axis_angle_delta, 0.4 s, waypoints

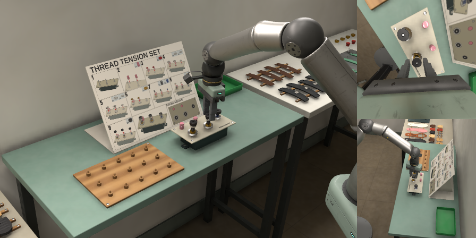R 442 -395 957, 0 1 -100, 28 -96 -1, 35. Base. Camera 745 866 1685, -13 -85 -50, -99 13 4

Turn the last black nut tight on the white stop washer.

position: 0.0 0.4 3.1; rotation: -0.15 0.30 0.94 2.1
base: 0.0 0.0 0.0
